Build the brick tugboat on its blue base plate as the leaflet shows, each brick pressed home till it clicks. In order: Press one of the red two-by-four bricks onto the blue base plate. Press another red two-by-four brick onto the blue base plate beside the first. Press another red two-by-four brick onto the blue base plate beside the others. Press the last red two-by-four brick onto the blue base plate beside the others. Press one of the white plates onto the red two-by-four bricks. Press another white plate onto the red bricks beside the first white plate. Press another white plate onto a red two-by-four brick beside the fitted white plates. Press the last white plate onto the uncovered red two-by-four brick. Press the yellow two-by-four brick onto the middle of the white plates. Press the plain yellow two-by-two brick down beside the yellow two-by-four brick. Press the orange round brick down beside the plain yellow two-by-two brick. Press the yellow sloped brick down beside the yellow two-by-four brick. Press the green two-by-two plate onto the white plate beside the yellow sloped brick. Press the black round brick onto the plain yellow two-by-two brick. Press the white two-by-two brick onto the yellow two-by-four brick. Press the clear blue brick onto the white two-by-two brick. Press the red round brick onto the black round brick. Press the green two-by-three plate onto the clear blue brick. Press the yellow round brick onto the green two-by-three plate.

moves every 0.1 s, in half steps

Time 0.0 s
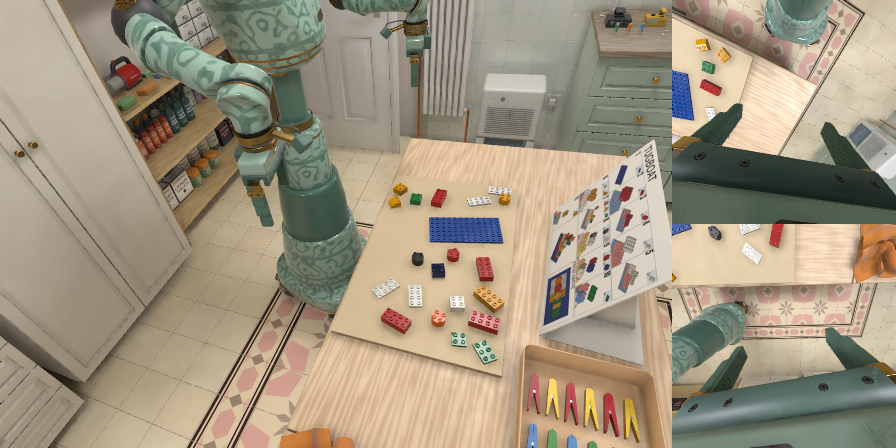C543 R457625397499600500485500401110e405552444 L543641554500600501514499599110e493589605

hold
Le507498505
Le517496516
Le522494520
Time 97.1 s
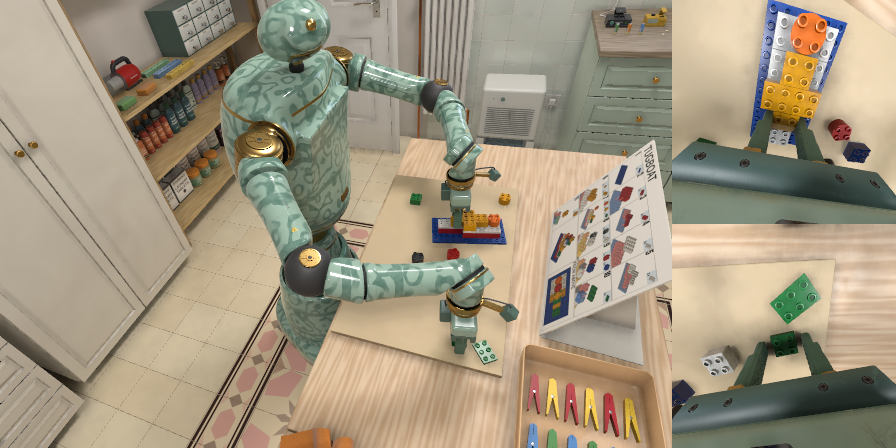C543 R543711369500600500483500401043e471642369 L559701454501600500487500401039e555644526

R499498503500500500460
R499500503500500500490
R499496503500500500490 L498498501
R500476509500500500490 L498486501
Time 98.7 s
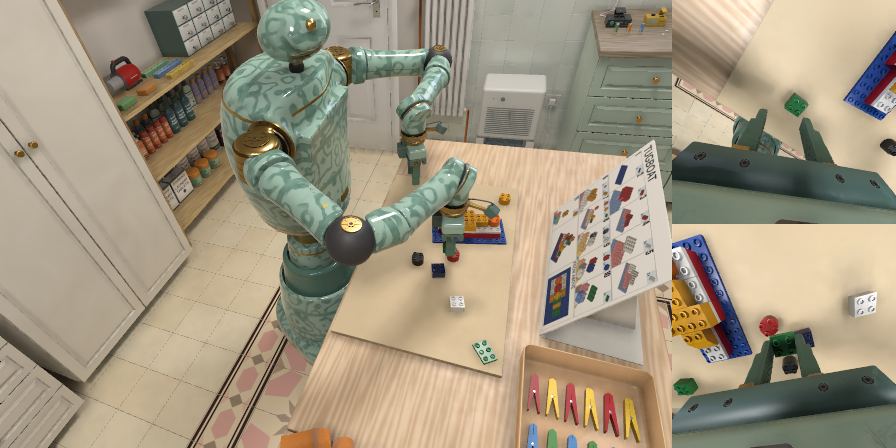C543 R547696427500600500486500401031e492635381 L534693497500600499511499401046e561634564

R509486604500498500500 L473516543501492502500
R508490602 L487512523
R508494593
R506506571
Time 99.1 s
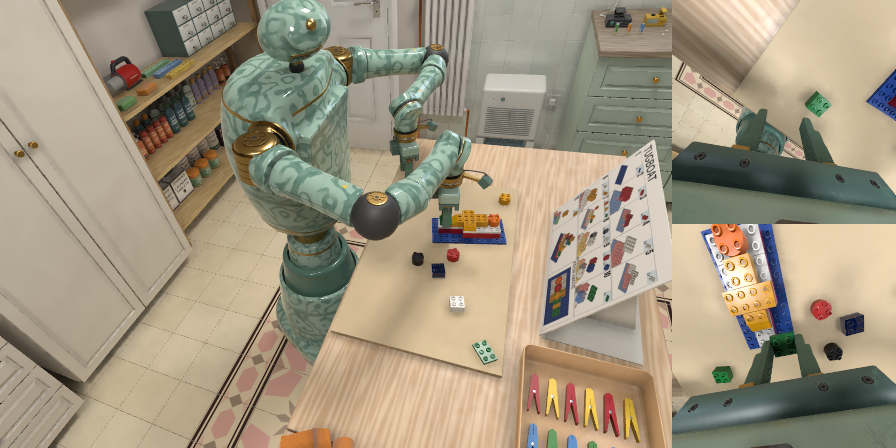C543 R549694449500600499486499401031e504633393 L531695503500600500515500401046e559636569

R503516544
R500512522502498499500
hold
hold
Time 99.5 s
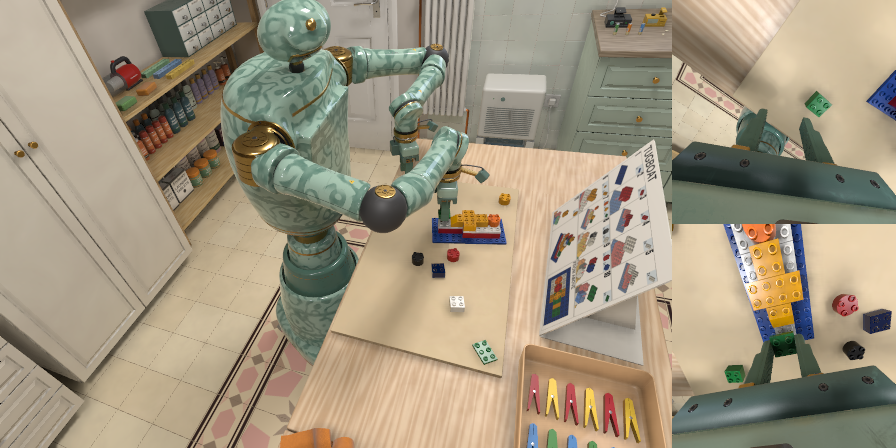C543 R550696456500600500487500401031e507634398 L531695503500600500515500401046e559636569

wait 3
R499500498
hold
hold
R497498499
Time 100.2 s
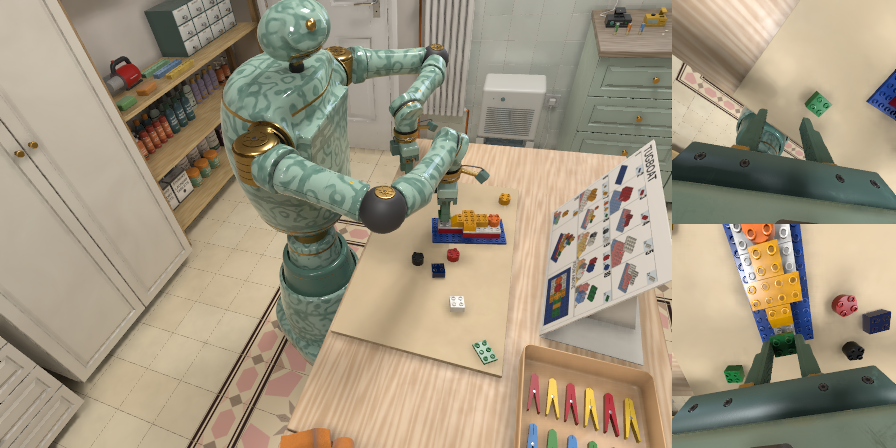C543 R550696455500600500487500401031e507634397 L531695503500600500515500401046e559636569

hold
R500500500
R499506498500502500500
R499512498500504500500
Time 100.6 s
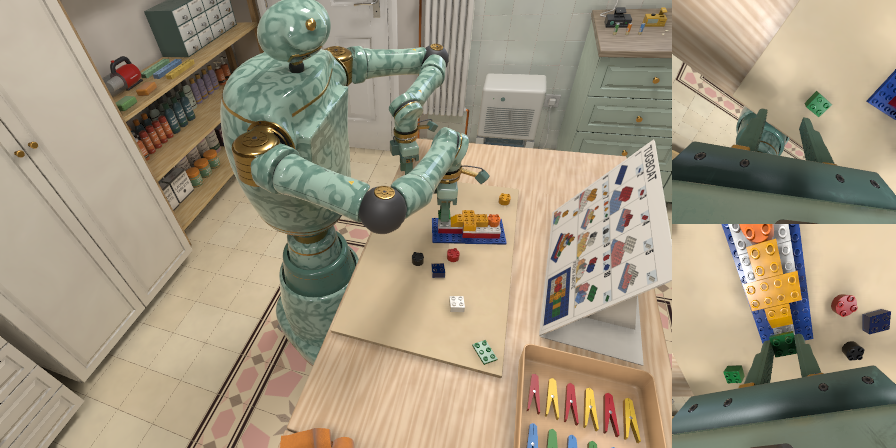C543 R550697455500600500487500401031e507635397 L531695503500600500515500401046e559636569

R499520498
R499524498
R502520499
R503512501
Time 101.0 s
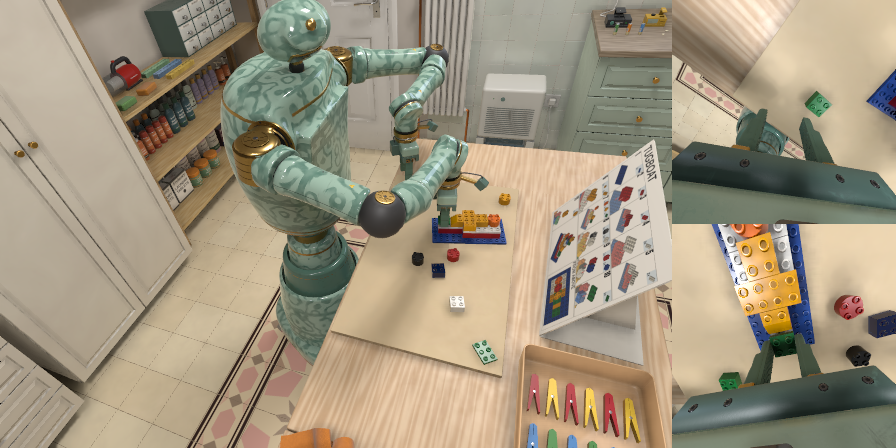C543 R550701454500600500485500401031e506638397 L531695503500600500515500401046e560636569

hold
R498502501
R497500499
R497502499
R499506498
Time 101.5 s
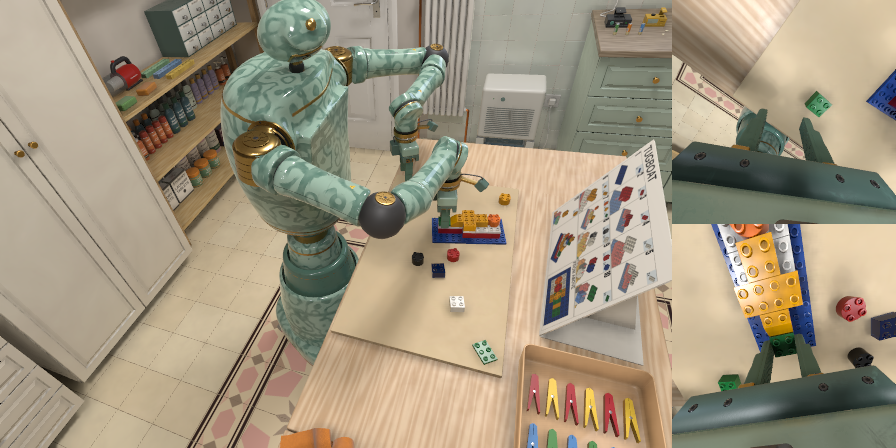C543 R550702455501600500486500401031e506638397 L531695503500600500515500401046e559636569

R500512500
R500520500
R499526498 L500500500
R499526498
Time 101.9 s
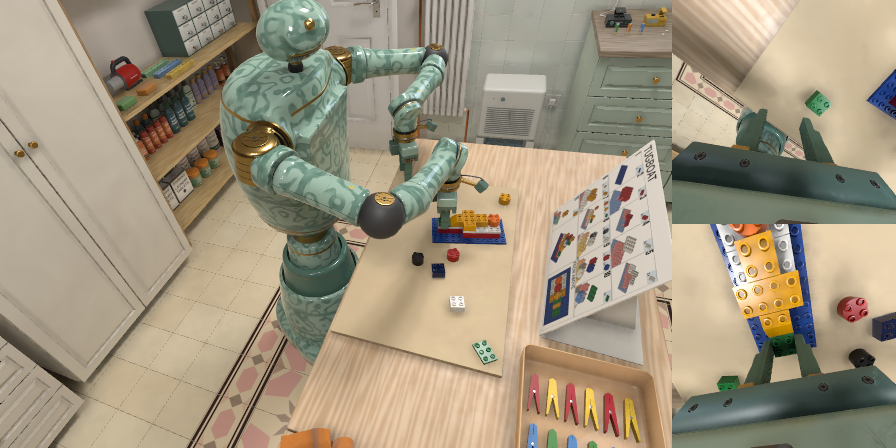C543 R550703455501600500486500401031e506639398 L530695503500600500515500401046e559636569

hold
hold
R500512500
R500502500499500503516
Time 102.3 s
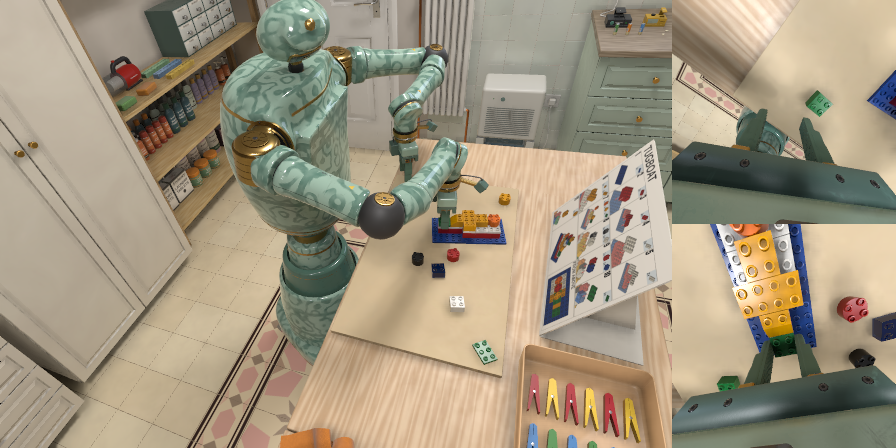C543 R550703455501600500486500401031e506639398 L530695503500600500515500401046e559636569

R500500500
R500498500500500500500
hold
R498496501
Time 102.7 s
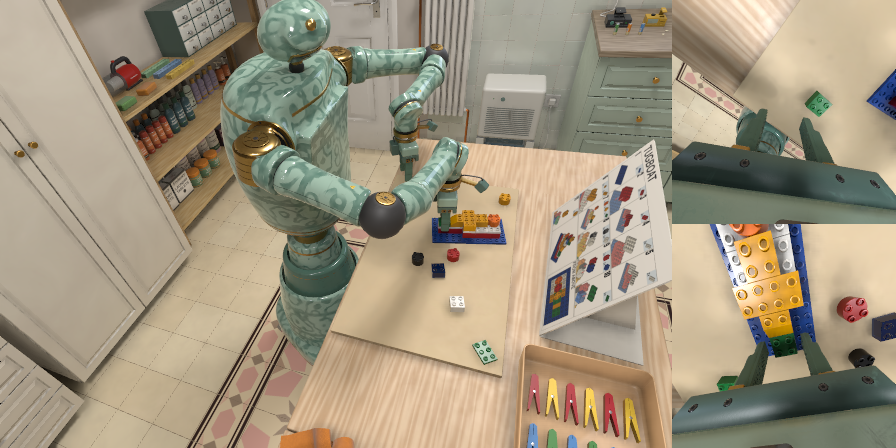C543 R550703455500600500486500401047e506639398 L530695503500600500515500401046e560636569

R500484500
R496472497
R480466479500502500500
R462466457500506500500
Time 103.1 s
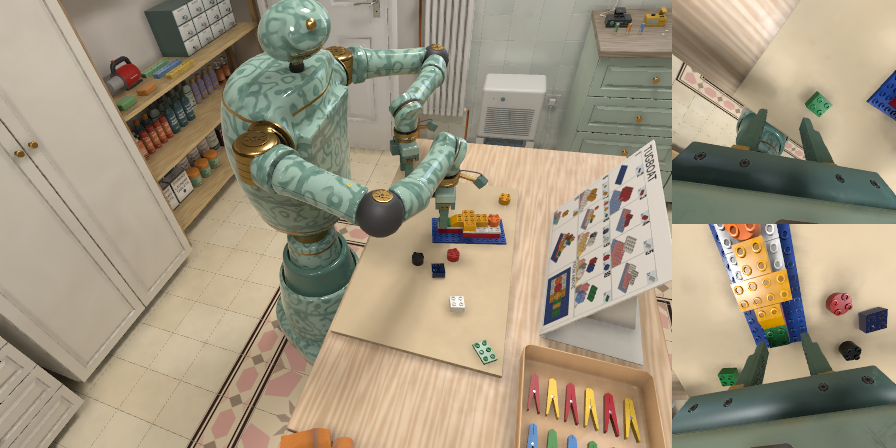C543 R548697451500600500484500401047e505635395 L531695503500600500515500401046e559636569

R447486437500508500500
R436506425500508500500e433506429
R432518422500510500500e425514431
R436520425501510502500e426512440
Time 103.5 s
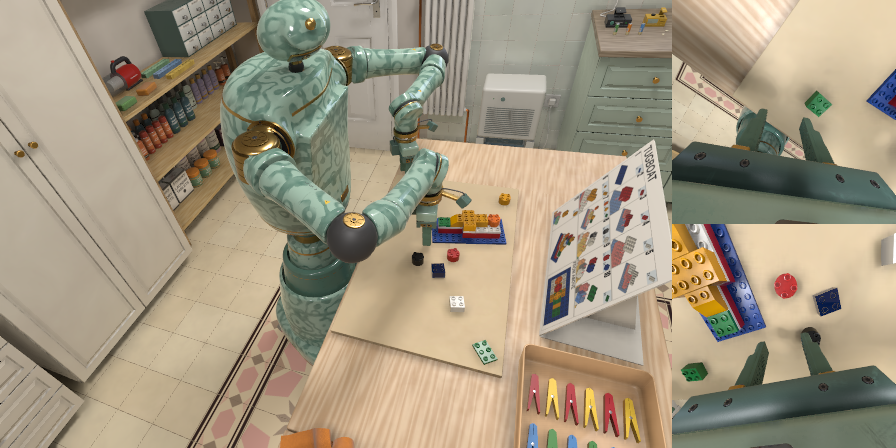C543 R534698435501600500477500403047e492634380 L530695503500600500515500401046e559636569

R450524443499508503500
R471524466498506501500
R485516483
hold
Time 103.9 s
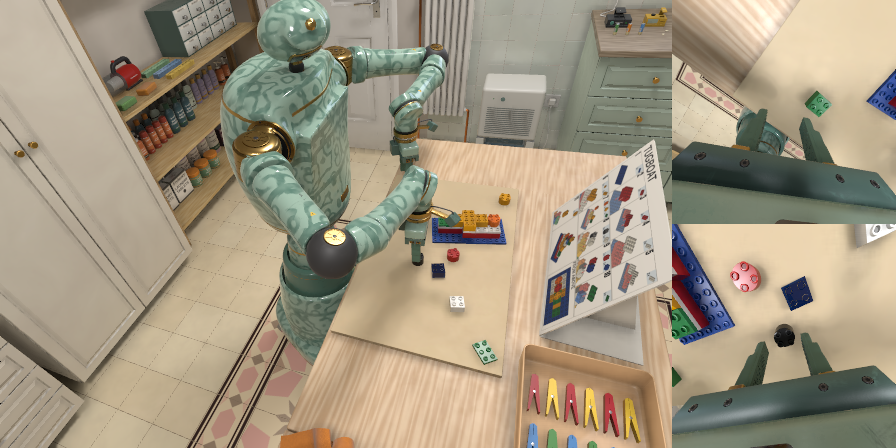C543 R528702429500600500474500403047e482637374 L531695503500600500515500401046e559636569

hold
hold
R500512500
R502524499
R500528500
